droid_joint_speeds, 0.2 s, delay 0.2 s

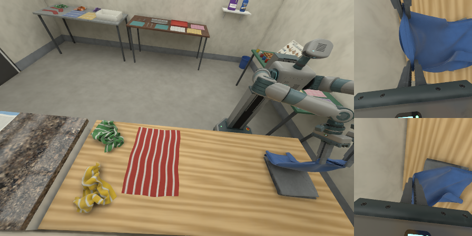R joints 112 33 -98 92 -96 70 -30, 768 -142 1156, 54 14 -83, -84 0 -54, 6. L joints 120 16 -111 85 93 -58 -23, 769 4 1154, 53 -18 -83, -84 1 -54, 9. Torso joints 693. Base. Camera 1069 -957 1752, -63 5 -77, -5 99 11

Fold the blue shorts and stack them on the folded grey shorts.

[0.00, 0.01, 0.00, 0.01, 0.00, -0.01, 0.00, 0.96, 0.00, -0.01, 0.00, 0.00, -0.01, 0.00, 0.01, 0.96, 0.000, 0.000, 0.000, 0.00]
